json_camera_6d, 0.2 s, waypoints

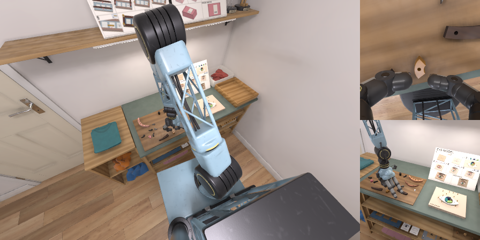R -54 81 996, 1 59 81, 98 -16 11, 21, tips 0 -23 158, 30 123 159, 0 21 160, -30 125 157. Camera 904, 0 -59 -81
{"arm": {"position": [-0.054, 0.081, 0.996], "rotation": [-0.190, -0.794, 0.577, 0.982, -0.157, 0.107], "gripper": 0.021, "thumb": [0.000, -0.023, 0.158], "index": [0.030, 0.123, 0.159], "middle": [0.000, 0.021, 0.160], "ring": [-0.030, 0.125, 0.157]}}

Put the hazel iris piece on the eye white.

{"arm": {"position": [-0.054, 0.085, 1.002], "rotation": [-0.181, -0.791, 0.584, 0.984, -0.144, 0.110], "gripper": 0.021, "thumb": [0.000, -0.023, 0.158], "index": [0.030, 0.126, 0.156], "middle": [0.000, 0.021, 0.160], "ring": [-0.030, 0.125, 0.156]}}
